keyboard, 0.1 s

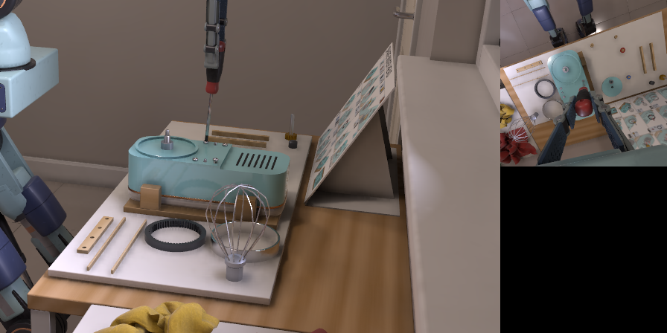R -45 343 1490, 0 100 1, 21 -1 98, 31. Base. Camera 1366, 2 35 93, 100 -6 0

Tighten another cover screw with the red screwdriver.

> e5 x9
